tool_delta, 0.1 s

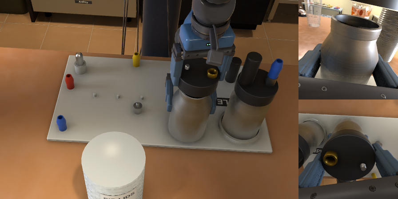R 130 528 518, 0 100 0, -98 0 -19, 90. L 131 634 521, -3 9 -100, -100 0 3, 91. Camera 736, 4 76 65, 100 -5 0

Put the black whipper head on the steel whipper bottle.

R499500499500500500496 L496501501500500500490
